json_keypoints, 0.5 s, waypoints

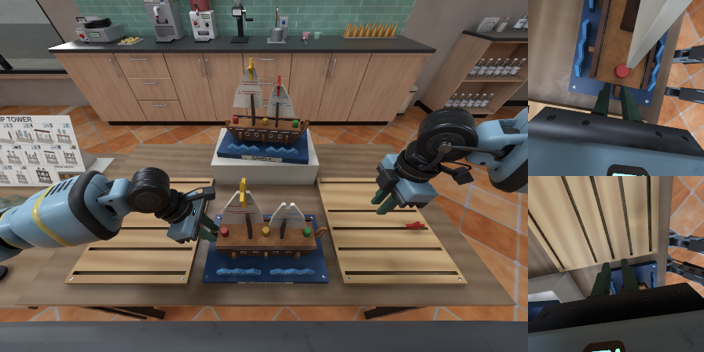R 431 -289 168, 1 4 -100, -100 0 -1, 20. L 403 141 74, 0 -41 -91, -100 0 0, 20. Base. Head 0 47. Camera 177 0 547, 68 0 -73, 0 -100 0
{"right": {"points": [429.9, -293.5, 287.5, 450.5, -288.7, 167.7, 411.0, -288.9, 167.4]}, "left": {"points": [403.3, 190.5, 183.7, 382.6, 141.1, 74.5, 422.8, 141.1, 74.3]}, "base": [0.0, 0.0, 0.000], "head": [-0.001, 0.820]}

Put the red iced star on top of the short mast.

{"right": {"points": [451.7, -468.4, 200.4, 471.8, -467.4, 80.4, 432.2, -467.4, 80.3]}, "left": {"points": [403.1, 189.1, 183.8, 382.3, 139.2, 74.8, 422.5, 139.1, 74.6]}, "base": [-0.1, 0.2, 0.000]}
